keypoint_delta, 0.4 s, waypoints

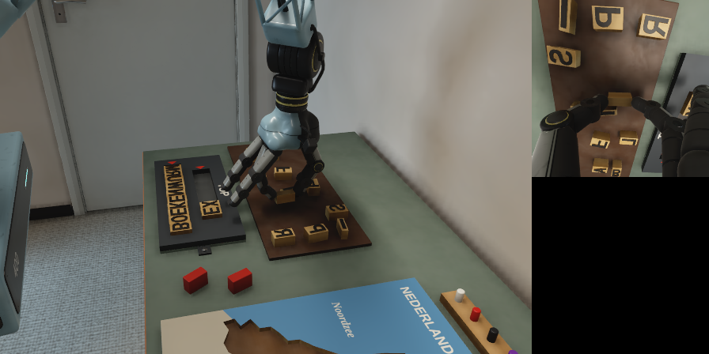R 43 488 807, -4 100 -1, -95 -4 -31, 36, tips 0 -31 176, 30 115 165, 0 28 178, -30 115 165. Camera 536, 0 50 87, 100 -1 0

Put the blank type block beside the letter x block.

R453484503481500493508499503t500503499i500492505m500494499r500492505
